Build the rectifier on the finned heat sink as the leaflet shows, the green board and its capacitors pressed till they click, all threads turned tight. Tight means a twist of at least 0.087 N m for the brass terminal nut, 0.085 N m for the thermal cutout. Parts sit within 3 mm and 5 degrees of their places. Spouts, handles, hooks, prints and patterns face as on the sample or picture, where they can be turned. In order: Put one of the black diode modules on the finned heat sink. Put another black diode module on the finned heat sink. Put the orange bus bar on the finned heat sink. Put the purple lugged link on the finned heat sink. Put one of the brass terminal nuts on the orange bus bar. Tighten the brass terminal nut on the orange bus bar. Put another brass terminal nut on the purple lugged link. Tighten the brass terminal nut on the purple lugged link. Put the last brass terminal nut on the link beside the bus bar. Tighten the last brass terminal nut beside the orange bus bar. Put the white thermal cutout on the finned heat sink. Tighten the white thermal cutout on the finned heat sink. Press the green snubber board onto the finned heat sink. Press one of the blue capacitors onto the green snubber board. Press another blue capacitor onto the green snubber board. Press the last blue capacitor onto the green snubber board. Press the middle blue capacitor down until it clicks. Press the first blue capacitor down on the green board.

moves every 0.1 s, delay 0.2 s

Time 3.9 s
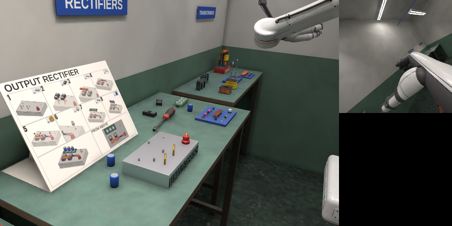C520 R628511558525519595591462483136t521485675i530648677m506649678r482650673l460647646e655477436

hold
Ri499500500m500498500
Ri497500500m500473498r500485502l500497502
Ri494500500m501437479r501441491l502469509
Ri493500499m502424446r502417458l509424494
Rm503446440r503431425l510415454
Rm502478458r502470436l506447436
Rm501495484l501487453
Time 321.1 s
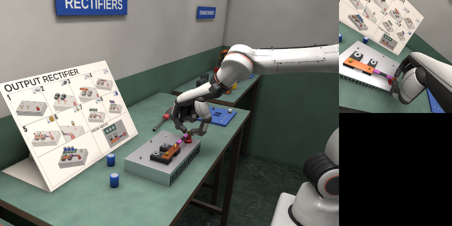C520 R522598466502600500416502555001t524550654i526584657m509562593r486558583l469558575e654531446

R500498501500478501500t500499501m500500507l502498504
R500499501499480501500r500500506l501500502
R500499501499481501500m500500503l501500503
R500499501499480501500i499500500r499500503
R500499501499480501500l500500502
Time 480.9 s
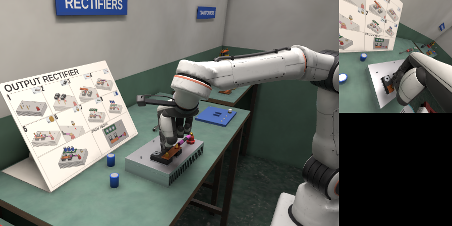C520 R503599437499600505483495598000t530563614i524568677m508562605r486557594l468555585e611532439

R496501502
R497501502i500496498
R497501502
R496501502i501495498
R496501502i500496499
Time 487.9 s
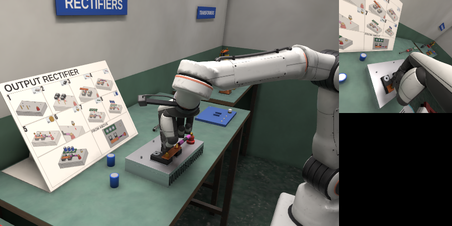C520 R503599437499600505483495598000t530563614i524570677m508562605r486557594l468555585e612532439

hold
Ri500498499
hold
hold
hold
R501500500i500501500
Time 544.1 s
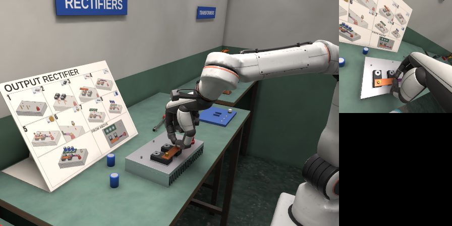C520 R511598443499600499457500590000t524553654i526579657m509563592r486558583l469558574e631529446

R501500501500480499500t500497500i500503500m500500501
R501499501500473500500t500497500i499504500m500500506r500499503l500499502
R501499501500467500500i500502500m500500508l500500504
R502499501500465501500m499500508r500499503l501498507
R502499501499467501500m499499505r500500503
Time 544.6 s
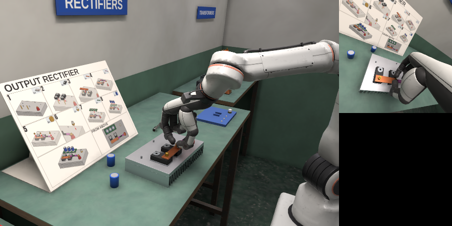C520 R511598443501600500432501574001t524550654i525584657m509562597r486557585l469558576e635529447

R502498501499471501500i500500499m500500503r500500503l500500502
R500498501499474501500m500500503r500500503l500500502
R500499501499477501500r500500503
R501499501499480501500r500500503l501499502
R501499501500481501500r500500503
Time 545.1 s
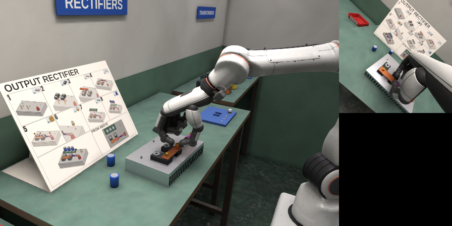C520 R511598443501600500404501526002t524549654i526584656m509562604r486557590l469557583e646530448

R501499500500483501500l501499501
R501499500499486501500t500503500i500497500
R501499501499489500500t500505500i500495500
R500499501499492500500
Rt500503500i500495500
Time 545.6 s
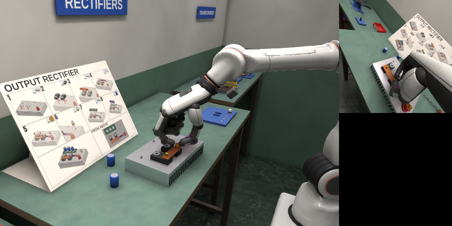C520 R511598443500600501400500495000t524551654i526583657m509562605r486557594l470555585e647530447

Rt500498500i500495500
Rt500499500i500499500
Rt501502499i501498498m500500499r499501499l500500499
Rt501503498i501497497m500500496r499501497l500501497
R501500501500503500500t501504498i501496498r500500496l501500496
R501500501500506500500m500500495r500500496l501501496
R501499500500509500500t500505498i500495498m500500495r500500496l501501496
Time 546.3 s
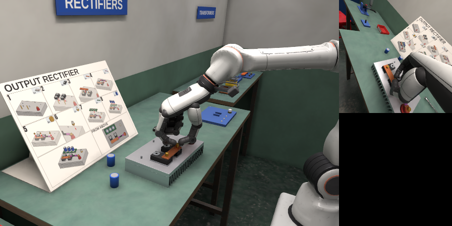C520 R511598443500600500400500490000t524553654i526579656m509562603r486557592l470556584e646530446

R501500500500512500500r500500496l500501497
R501500501500516500500t501506497i501494497m500500496r500501496l500501497
R501500501500518500500t501507497m500500496r500501496l500501497
R501500501500520500500i501493497m500500496r500501496l500501497
R501500500501522500500m500501496l500501497
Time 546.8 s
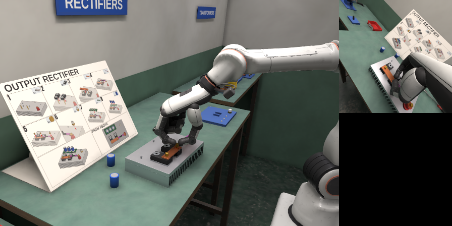C520 R511598443501600499400501510000t524553654i526579656m509562596r486557586l470557578e648530447

R501500500501524500500m500501497r499501497l500501497
R501500500500527500500
R501500501500531500500m500501498r499502498
R501500500500534500500
R501500500500534500500
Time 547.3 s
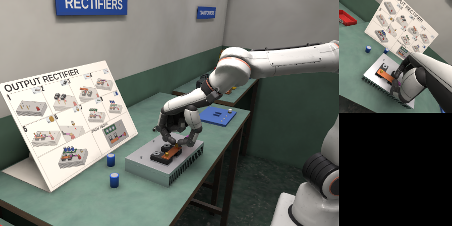C520 R511598443500600500414500551000t524554654i526579657m509563591r486558581l469559573e644530449

R501500500500530499500t501506497i501495497r500501499
R500500500500523499500t500502499i500498499r500501500
R500500500500515499500t500499500i500501500r500499500
R500500500500502499500r500499500
R501500500500490499500t501497500i500502500
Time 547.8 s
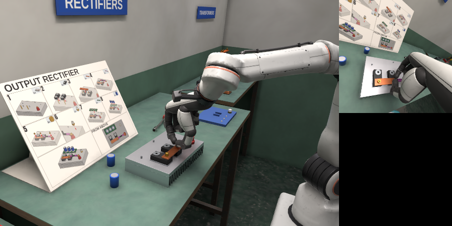C520 R511598443499600500455499589000t524553655i526579657m509564589r486560580l469559572e631529446

R502500501499480499500t500497500i499503500
R501499501499472499500t500497500i499504500
R501499501500467500500m500500501r500500501l500500501
R501499501500465501500m500499508r500499503l500499502
R501499501499466501500m500497510r500498508l501497507
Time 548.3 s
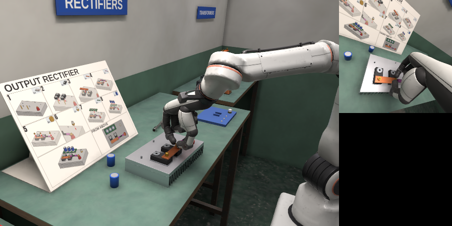C520 R511598443501600500437501578002t524550655i525582657m509564589r486559580l469559572e635529447

R501498501499470501500m500498511r500499506l501498505
R501498501499475502500m500498506l502497505
R501498501499477502500t500499500i500501500m500500503r500500503l501498504
R501498501500479501500m500501503
R501499501500480501500r500500503l501500503
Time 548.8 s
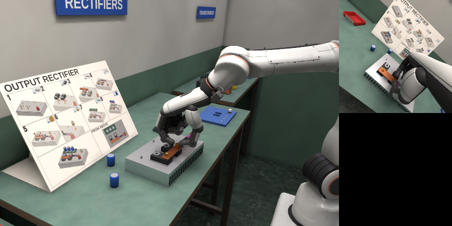C520 R511598443502600500405501531002t524549655i525584657m509560601r486558587l469556579e646530448

R500499501499483501500r500500503
R500499501499485501500m499501502r500500503l500501502
R500499501499489500500r500500503
R501499501499493500500
hold
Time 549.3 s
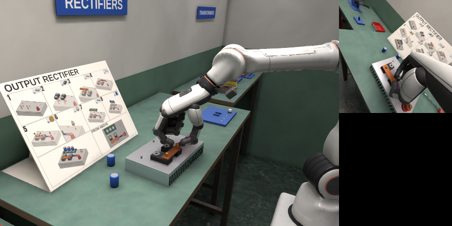C520 R511598443500600501400500497004t524548654i525586657m509561604r486557592l470555584e647530447

hold
hold
R500499500500499500500t500505500i500494499
hold
hold
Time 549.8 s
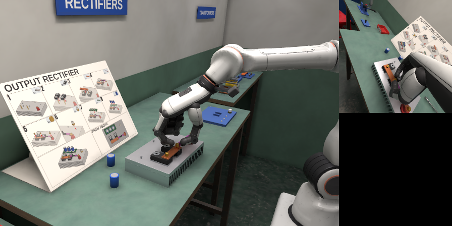C520 R511598443500600500400500490004t524548655i525586657m508562605r486557594l470555584e647530446

R501500500500501500500t500503500i500495500
R501500500500504500500
R501499500500507501500t500503500i501495500
R501500501500511500500t501500499i501498498r500500499
R501500501500515500500t501503498i501496497m500500497r500500497l501501497
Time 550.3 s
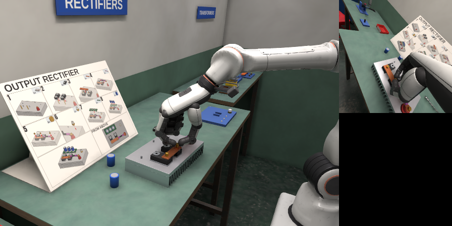C520 R511598443501600500400501493000t524554655i526580658m509562605r486557594l470555584e647530447

R501500500500519500500t501506496i501493495m500500495r500500496l501501496
R501500500500522500500r500500496
R501500500500525500500t501507497i501492496m500500495r500500496l501501496
R501500500501527500500m500500496r500500496
R501499500501532500500m500500496r500501496l501501497
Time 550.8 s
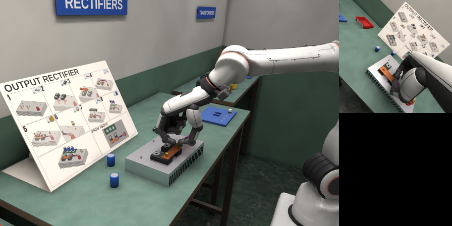C520 R511598443500600499404501527000t524554654i526579657m509562600r486557589l470556580e648530448

R501499500500536500500m500500496r500501496l500501497
R500500500500537500500m500500496r500501496l500501497
R500500500500535499500t501505498i501494497
R500500500500527499500t500502499i500498499m500500501r500500501l500500501
R500500500500518499500t500499500i500501500m500500503r500499503
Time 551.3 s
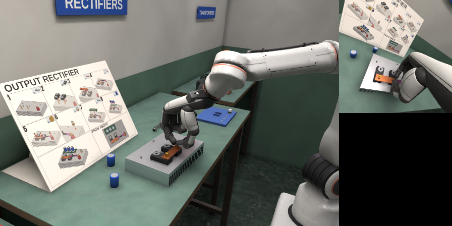C520 R511598443499600499438500578000t524554654i526579657m509562594r486558583l470558575e638529448

R501500500500504499500i500502500
R501500500500490498500t501498500i500503500r500500501l501499501
R501499501500479499500t500497500i499503500
R501499501500472500500t500497500i499503500m500500503r500500503l500500502
R502499501500467500500m500501505l499500504
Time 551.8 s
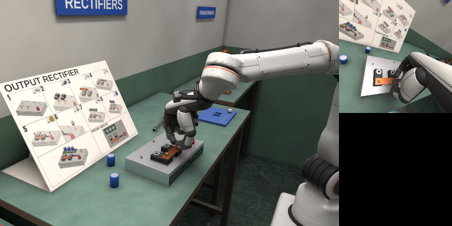C520 R511598443500600500447501585000t524552655i526582657m509562596r487557586l470557577e631529446

R502499501500465500500m500502505r500498504
R501499501500467501500m500500503r499500503
R501499501499472501500m500500503r499500503l500500502
R501498501499475501500m500500503r500500503
R500498501499477502500m500500503r500500503l501500502
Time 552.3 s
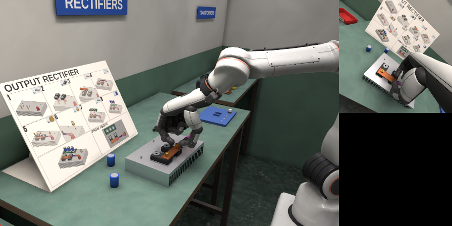C520 R511598443502600501409501541003t524550655i525585657m509562601r486557590l469557581e644530449

R500499501499479501500l501499501
R501499501500481501500m500500502l501499501
R501499501500483501500l500499501
R501499501499486501500t501503500i501496499l501499501
R500499501499489500500t501505500i501494499
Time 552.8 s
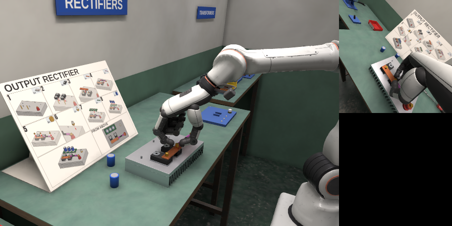C520 R511598443500600501400500502002t524550655i525585657m509562605r486557594l470556583e647530447

R500499501499492500500t500504500
Rt500503500i500495500
Rt500498500i500495500
Rt500500499i500499499
Rt501504497i501497497m500500497r500501497l500500498
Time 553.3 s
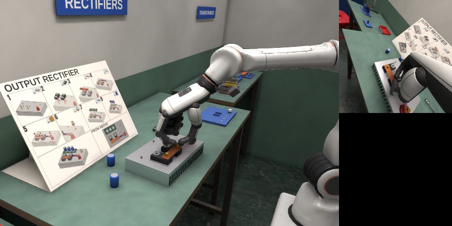C520 R511598443500600500401500487000t524553655i526579657m509562605r486557594l470556584e646530446

Rt500503499m500499495r500500496l500500496
R501500500500502500500t500504499i500496499r500500496
R501500500500506500500i500495498m500500495r500500496l501501496
R501500500500510500500t501505498i501495498m500500495r500500496l501501497
R501500501500513500500t501506497i501494497r500501496l501501497
R501500501500516500500m500500496r500501496l500501497
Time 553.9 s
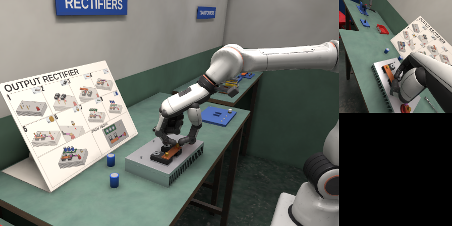C520 R510598443500600500400500493000t524553655i526579657m509562599r486557588l470556579e646530447

R501500500500518500500t501507497i501493497m500500496r500501496l500501497
R501500500500520500500
R502500500500521500500m500501497r499501497l500501497
R502500500500523500500
R501500500500526500500m500501497r499502498l500501498
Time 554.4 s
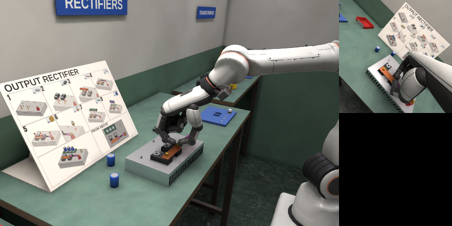C520 R511598443500600499403500526000t524553655i526579657m509562593r486558583l470558575e647530448

R501500500501531500500
R501501500501534499500
R501501500500534499500m500501499r500502499
R501501500500531499500t501505497i501495497
R500501500500524499500t500502499i500498499r500500499
